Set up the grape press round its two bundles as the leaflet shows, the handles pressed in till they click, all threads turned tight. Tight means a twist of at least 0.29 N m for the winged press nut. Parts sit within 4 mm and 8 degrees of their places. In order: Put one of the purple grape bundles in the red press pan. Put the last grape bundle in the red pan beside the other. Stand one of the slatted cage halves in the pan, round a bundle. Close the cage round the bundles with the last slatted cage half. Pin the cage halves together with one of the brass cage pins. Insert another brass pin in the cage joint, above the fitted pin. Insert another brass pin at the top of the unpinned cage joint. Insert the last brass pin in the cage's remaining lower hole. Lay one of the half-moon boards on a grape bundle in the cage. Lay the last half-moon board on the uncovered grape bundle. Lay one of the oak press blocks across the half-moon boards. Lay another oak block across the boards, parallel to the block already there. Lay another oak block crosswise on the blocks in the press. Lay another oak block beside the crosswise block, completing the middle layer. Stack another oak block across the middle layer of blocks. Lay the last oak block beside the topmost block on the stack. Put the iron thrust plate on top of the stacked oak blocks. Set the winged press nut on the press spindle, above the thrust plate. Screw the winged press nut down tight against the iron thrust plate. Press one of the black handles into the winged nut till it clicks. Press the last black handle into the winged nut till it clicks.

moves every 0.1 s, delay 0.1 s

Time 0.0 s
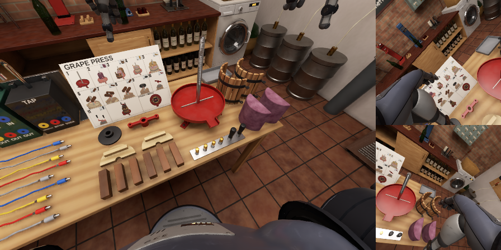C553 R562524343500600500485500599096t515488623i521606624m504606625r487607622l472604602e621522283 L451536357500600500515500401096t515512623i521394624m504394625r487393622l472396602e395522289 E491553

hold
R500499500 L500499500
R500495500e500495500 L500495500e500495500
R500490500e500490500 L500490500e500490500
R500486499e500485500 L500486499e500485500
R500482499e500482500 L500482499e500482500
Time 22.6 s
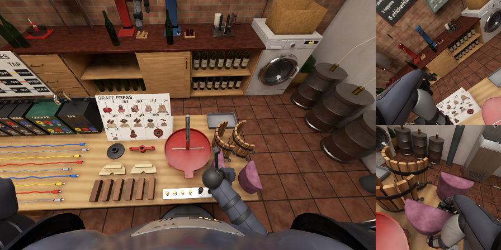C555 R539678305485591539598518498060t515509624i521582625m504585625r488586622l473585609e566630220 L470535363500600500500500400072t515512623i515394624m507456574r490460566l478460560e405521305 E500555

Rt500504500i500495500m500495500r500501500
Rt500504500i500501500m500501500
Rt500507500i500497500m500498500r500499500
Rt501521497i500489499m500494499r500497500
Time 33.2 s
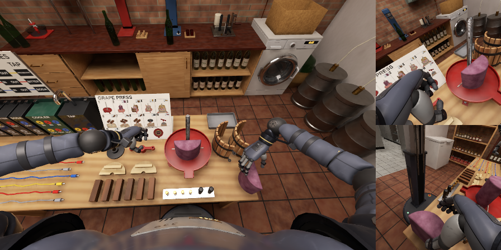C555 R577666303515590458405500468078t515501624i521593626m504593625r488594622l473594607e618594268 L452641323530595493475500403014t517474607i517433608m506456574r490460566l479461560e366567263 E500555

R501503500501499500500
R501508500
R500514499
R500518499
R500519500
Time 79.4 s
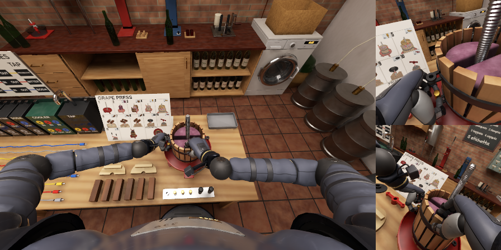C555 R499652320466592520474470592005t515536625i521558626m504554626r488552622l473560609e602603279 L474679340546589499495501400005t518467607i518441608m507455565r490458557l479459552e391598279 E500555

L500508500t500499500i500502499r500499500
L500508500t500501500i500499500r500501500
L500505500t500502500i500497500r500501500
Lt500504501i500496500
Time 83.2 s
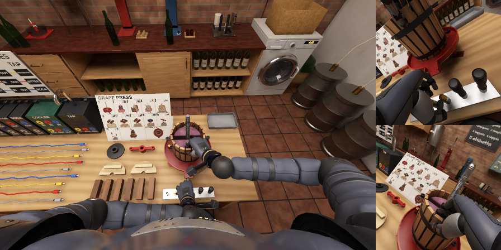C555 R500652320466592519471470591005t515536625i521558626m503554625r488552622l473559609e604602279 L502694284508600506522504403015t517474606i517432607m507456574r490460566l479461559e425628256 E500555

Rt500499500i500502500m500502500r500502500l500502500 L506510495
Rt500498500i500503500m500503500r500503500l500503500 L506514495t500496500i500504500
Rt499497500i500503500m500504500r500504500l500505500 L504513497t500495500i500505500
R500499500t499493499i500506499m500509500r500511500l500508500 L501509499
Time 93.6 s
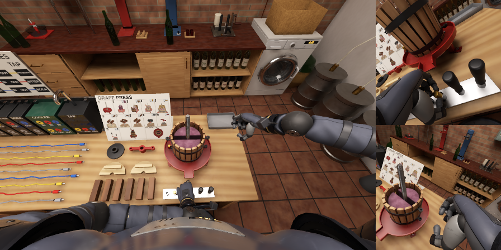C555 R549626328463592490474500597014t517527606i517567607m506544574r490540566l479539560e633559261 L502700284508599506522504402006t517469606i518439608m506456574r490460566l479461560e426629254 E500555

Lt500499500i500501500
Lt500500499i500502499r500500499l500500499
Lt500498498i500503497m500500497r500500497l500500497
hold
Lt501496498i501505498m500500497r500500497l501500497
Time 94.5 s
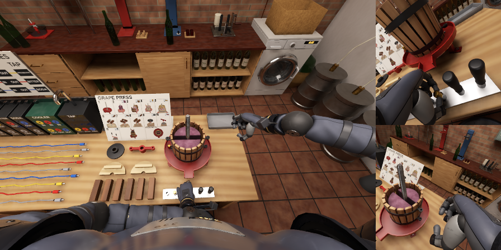C555 R549626328463592490474500597014t517527606i517567607m506544574r490540566l479539560e634559261 L502700284508599506522504402004t518467606i519441608m506456568r490460561l479460555e426629254 E500555

L499486500e495498505
L499474500m500499498r500499499l500499499e493497504
L498462501500501500500e490496505
L492457507500502500500e484493509
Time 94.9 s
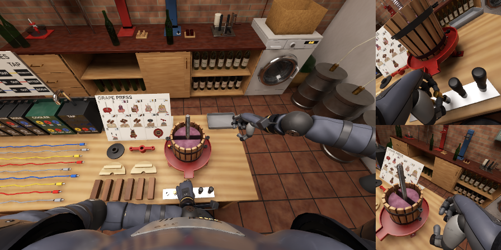C555 R549627328463592490474500597014t517527606i517567607m506544574r490540566l479539560e633559261 L502692284508599506521504402004t518467606i519441608m506456565r490459559l479459553e424628256 E500555

R500500500 L483458513500502500500m500500499r500499499l500500499e477490513
L474463521500503500500
L467469527500505500500
L465471530500506500500
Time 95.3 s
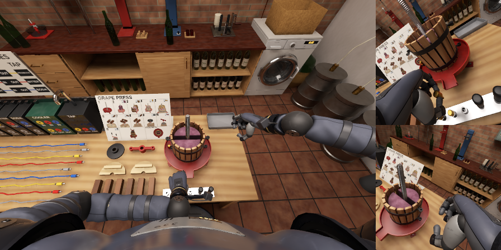C555 R549627329462592490474500597014t517527606i517567607m506544574r490540566l479539560e633559261 L493674291508599506517504402004t518467606i519441608m506455564r490458558l478459552e414623261 E500555

L466471531500505500500e462472517
L469472534500505500500e466470518
L474474538500506501500e471471517
L479476543500505501500e478473517
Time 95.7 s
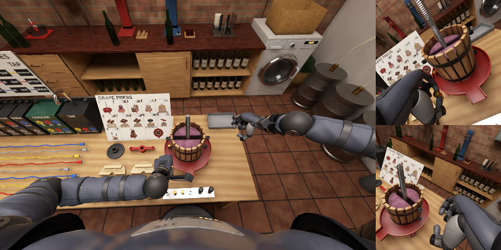C555 R549626329463592490474500597014t517527606i517567607m506544574r490540566l479539560e634559261 L479662305509599505509504400004t518467606i519441608m506455564r490458558l478459552e398612268 E500555

L483477546500505500500e483473518
L487478548500505500500e487475518
L490480547500505500500e492478518
L494486543500505500500e497484517
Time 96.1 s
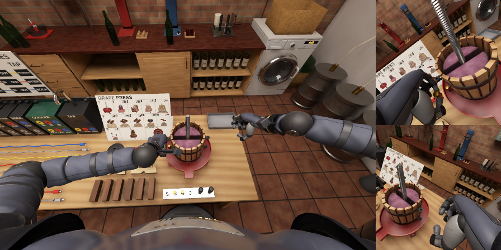C555 R549627329463592490474500597014t517527606i517567607m506544574r490540566l479539560e634559261 L472652325509600504501504400004t518467606i519441608m506455564r490458558l478459552e390600276 E500555

L499493537500504499500e502490514
L503500525500503499500
L505505514
L504504505
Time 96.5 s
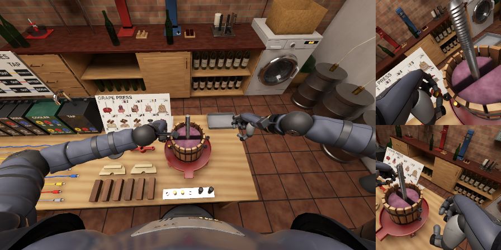C555 R549627328463592490474500597014t517527606i517567607m506544574r490540566l479539560e634559261 L472650339509600503495504400004t518467606i519441608m506455564r490458558l478459552e391595282 E500555

L501501501
L500500500501500500500
hold
hold
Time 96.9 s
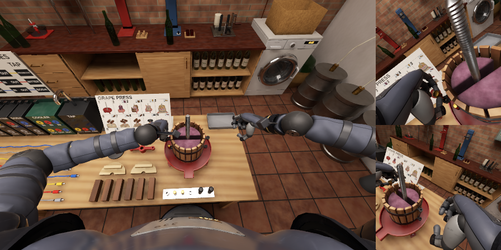C555 R549627329463592490474500597014t517527606i517567607m506544574r490540566l479539560e634559261 L473651340509599504495504400004t518467606i519441608m506455564r490458558l478459552e392596283 E500555

hold
hold
hold
L501500499
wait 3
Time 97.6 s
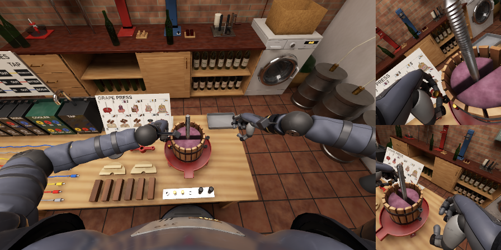C555 R549627329463592490474500597014t517527606i517567607m506544574r490540566l479539560e634559261 L473651340509599504495505400004t518467606i519441608m506455564r490458558l478459552e392596283 E500555

L499502500500500501500
L499505500
L500507500
L500507500
L499507500
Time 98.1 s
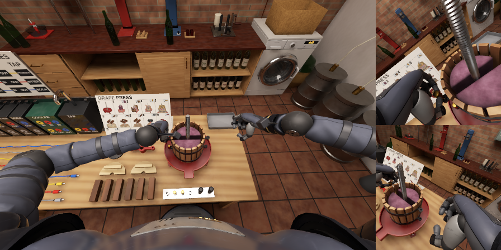C555 R549627329463592490474500597014t517527606i517567607m506544574r490540566l479539560e634559261 L473653340508600504495504400004t518467606i519441608m506455564r490458558l478459552e393597282 E500555

L499508500t499498499i500504499
L500508500t500499500i500501500
L500508500t500501500i500499500
Lt500502500i500498499
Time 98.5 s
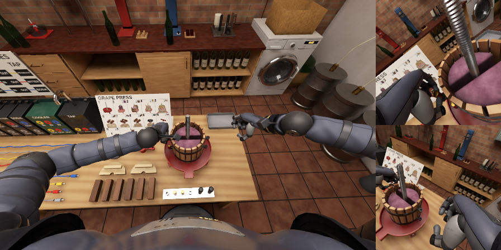C555 R549627329463592490474500597014t517527606i517567607m506544574r490540566l479539560e634559261 L473657340509600504495504400004t518467607i518441609m506455564r490458558l478459552e393598282 E500555

Lt500504501i500497499
Lt500505500i500496499
Li500495500m500501504r500500503l500501503
Li499496500m500500506r500500504
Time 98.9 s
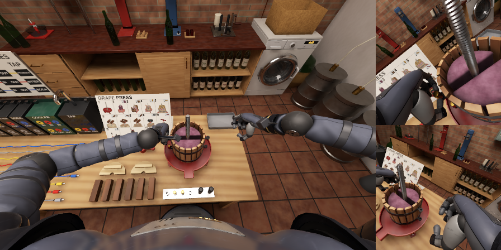C555 R549627329463592490474500597014t517527606i517567607m506544574r490540566l479539560e634559261 L473658340508600504495504400010t518472607i518437608m506455564r490458558l478459552e393599281 E500555

R497503498 L496498500t499500499m500500506r500501503
R493507494501501499500 L490496500500501499500m500500506r500500502l501502503
R486515488501501497500 L483491497499502498500r500500502l501502503
R477524482501502496500 L476485492498504496500e472478488
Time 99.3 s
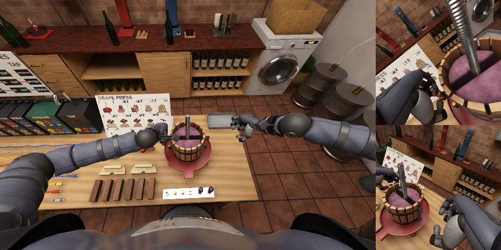C555 R548628328463592490474500597014t517527606i517567607m506544574r490540566l479539560e633560262 L472657340509600504495504400014t517473606i517433608m506456571r490459561l478460555e391598280 E500555

R471530477502502496500 L472479484497507492500m500500501r500500502l500500502e463469480
R468533474502502496500 L470474475497509489500r500500502e458461470
R467534473502502496500 L473472471496509489500l500499501e462460467
R466534473502502496500 L476476470496509490500r500501501l500499501
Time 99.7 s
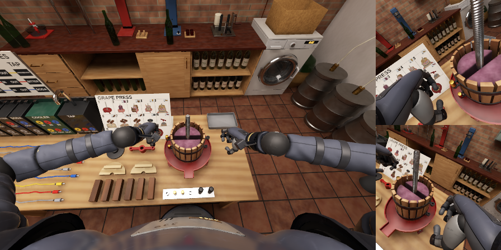C555 R536640318468595493477499597014t517527606i517567607m506544574r490540566l479539560e629571267 L460648333519598499485502401013t517473606i517433608m506456574r490459564l479462559e377585271 E500555

R467535474502503495500 L483484476497507493500r500501501
R468535475502503495500e469543512 L490492484498503496500
R468536475502502496500 L495497491
R468536475502502496500
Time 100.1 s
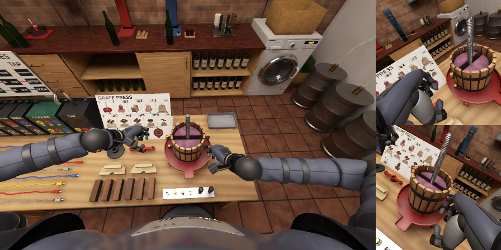C555 R522656307475597497481498598014t517527606i517567607m506544574r490540566l479539560e617590274 L453640323529595493476500403013t517473606i517433608m506456574r490460565l478461559e367573261 E500555

R468537474501502495500
R468538474501502495500e459538497
R469538475502503495500e458535494
R470538476502503495500e458533490
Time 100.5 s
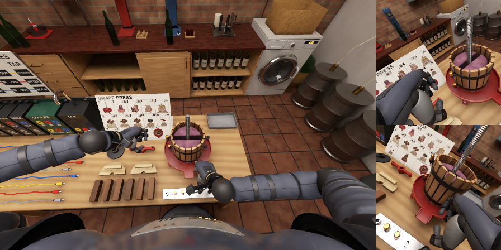C555 R510670297480598499483497599014t517527606i517567607m506544574r490540566l479539560e601608273 L452640322529595493476500403013t517473606i517433608m506456574r490460566l478461560e367572260 E500555

R472537478501502495500e460528487
R475534480501502496500e464523487
R481527485e473516490
R489518491
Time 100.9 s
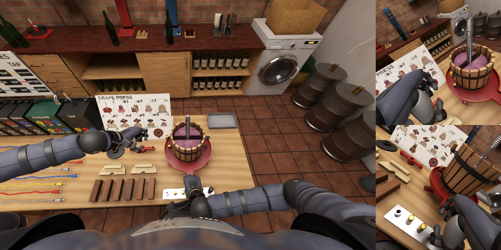C555 R496689286488599502487496599014t517527606i517567607m506544574r490540566l479539560e583621268 L452640322529595493476500403013t517473606i517433608m506456574r490460566l478461560e367572260 E500555

R495509496
hold
hold
hold
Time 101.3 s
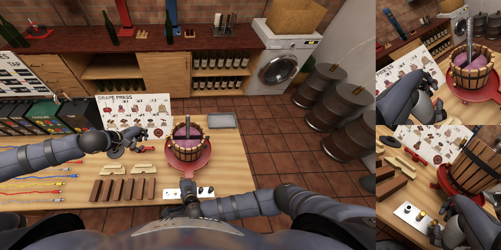C555 R493693284488599503488496599014t517527606i517567607m506544574r490540566l479539560e579623266 L452640322529595493476500403013t517473606i517433608m506456574r490460566l478461560e367572260 E500555

R500506501500500499500
R500513501t501504500i501496500
R500516500
R501514500t500504500i500495500
